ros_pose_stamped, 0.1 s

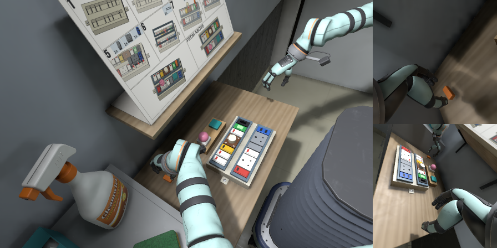R 373 -206 122, 0 0 -100, 71 71 0, 43, tips 13 11 104, 18 68 105, 4 67 105. L 548 270 62, 0 17 -99, -100 -1 0, 41, tips 13 -13 105, 17 -66 105, 4 -66 105. Base. Camera 269 408 671, 43 -44 -79, -82 -56 -14
right_pose: {position: {x: 0.3735, y: -0.2055, z: 0.1215}, orientation: {x: -0.382, y: -0.924, z: -0.001, w: 0.000}}
right_gripper: {position: 0.0434}
right_thumb: {thumb_x: 0.0128, thumb_y: 0.0114, thumb_z: 0.1043}
right_index: {index_x: 0.0176, index_y: 0.0675, index_z: 0.1053}
right_middle: {middle_x: 0.0035, middle_y: 0.0671, middle_z: 0.1050}
left_pose: {position: {x: 0.5481, y: 0.2700, z: 0.0616}, orientation: {x: -0.707, y: 0.702, z: 0.060, w: 0.061}}
left_gripper: {position: 0.0410}
left_thumb: {thumb_x: 0.0126, thumb_y: -0.0127, thumb_z: 0.1048}
left_index: {index_x: 0.0174, index_y: -0.0663, index_z: 0.1054}
left_middle: {middle_x: 0.0036, middle_y: -0.0663, middle_z: 0.1053}
base: {forward: 0.0000, left: 0.0000, turn_left: 0.000}

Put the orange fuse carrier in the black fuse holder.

right_pose: {position: {x: 0.3735, y: -0.2056, z: 0.1214}, orientation: {x: -0.382, y: -0.924, z: -0.001, w: 0.001}}
right_gripper: {position: 0.0436}
right_thumb: {thumb_x: 0.0129, thumb_y: 0.0111, thumb_z: 0.1043}
right_index: {index_x: 0.0179, index_y: 0.0670, index_z: 0.1053}
right_middle: {middle_x: 0.0035, middle_y: 0.0673, middle_z: 0.1050}
left_pose: {position: {x: 0.5482, y: 0.2706, z: 0.0541}, orientation: {x: -0.716, y: 0.693, z: 0.062, w: 0.060}}
left_gripper: {position: 0.0411}
left_thumb: {thumb_x: 0.0127, thumb_y: -0.0126, thumb_z: 0.1048}
left_index: {index_x: 0.0174, index_y: -0.0664, index_z: 0.1053}
left_middle: {middle_x: 0.0036, middle_y: -0.0663, middle_z: 0.1052}
